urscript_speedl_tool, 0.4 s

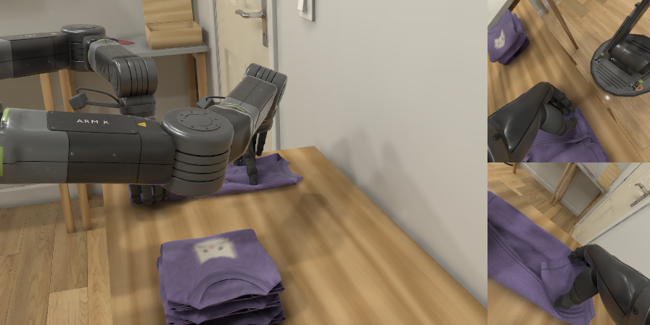R -19 470 1144, 0 100 -1, -24 1 97, 86, tips 12 -4 125, 21 97 126, 4 97 126, -13 97 121, -28 98 106. L -217 471 1049, -10 91 39, -22 -41 89, 9, tips 15 -30 124, 21 -54 125, 4 -54 125, -13 -56 122, -28 -69 110. Base. Camera 489, -2 37 93, 100 5 0

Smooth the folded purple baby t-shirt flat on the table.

speedl(in_tool([0.000, -0.001, -0.023, 0.00, 0.00, 0.00]), a=5) # right
rq_move(25) # right
set_thumb([0.000, 0.000, 0.000]) # right
set_index([0.000, 0.000, 0.000]) # right
set_middle([0.000, 0.000, 0.000]) # right
set_ring([0.000, 0.000, 0.000]) # right
set_little([0.000, 0.000, 0.000]) # right
speedl(in_tool([0.000, 0.010, -0.022, 0.00, 0.00, 0.00]), a=5) # left
rq_move(226) # left
set_thumb([0.000, 0.000, 0.000]) # left
set_index([0.000, 0.000, 0.000]) # left
set_middle([0.000, 0.000, 0.000]) # left
set_ring([0.000, 0.000, 0.000]) # left
set_little([0.000, 0.000, 0.000]) # left
set_base([0.000, 0.000, 0.000])
